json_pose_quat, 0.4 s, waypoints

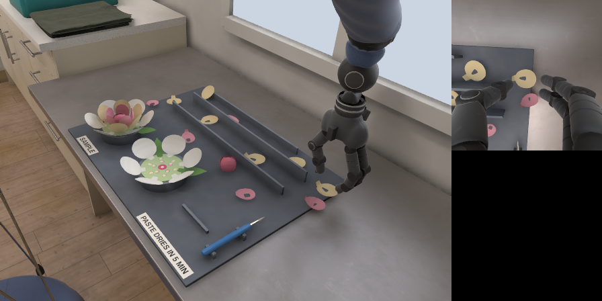R 591 -771 64, 1 -1 -100, -36 -93 0, 51, tips 0 -38 177, 15 36 178, -15 36 178. Base. Camera -132 -900 634, 69 41 -60, 53 -85 3
{"arm": {"position": [0.591, -0.771, 0.064], "rotation": [0.003, 0.983, -0.185, 0.006], "gripper": 0.051, "thumb": [0.000, -0.038, 0.177], "index": [0.015, 0.036, 0.178], "middle": [-0.015, 0.036, 0.178]}, "base": [0.000, 0.000, 0.000]}

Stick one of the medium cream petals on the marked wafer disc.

{"arm": {"position": [0.589, -0.770, 0.036], "rotation": [-0.001, 0.983, -0.185, 0.002], "index": [0.015, 0.037, 0.178]}}
